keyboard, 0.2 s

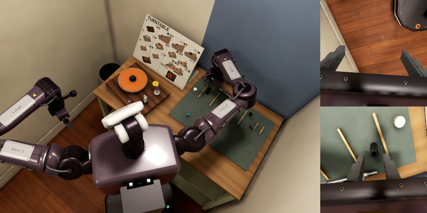R 381 1208 788, 0 100 0, -57 0 82, 36. L -408 1105 513, 0 100 0, 54 0 -84, 110. Base. Camera 1293, 5 88 47, 100 -6 0

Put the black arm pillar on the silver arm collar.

R> f16
